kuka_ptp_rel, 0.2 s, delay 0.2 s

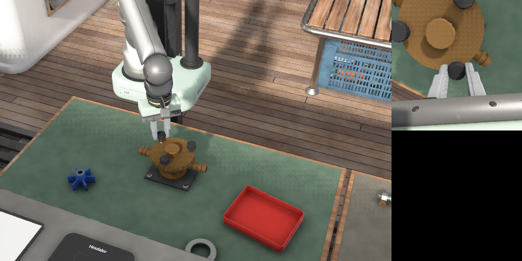R joints -2 24 38 107 -18 55 -173, 441 258 119, 0 0 -100, 66 -75 0, 25. Torso joints 343. Camera 1408 740 1081, -70 -27 -66, -37 93 1

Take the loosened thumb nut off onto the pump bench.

PTP_REL {A1 -1.11, A2 -2.43, A3 -2.92, A4 -0.49, A5 3.14, A6 1.54, A7 13.70}
GRIP(0.0)
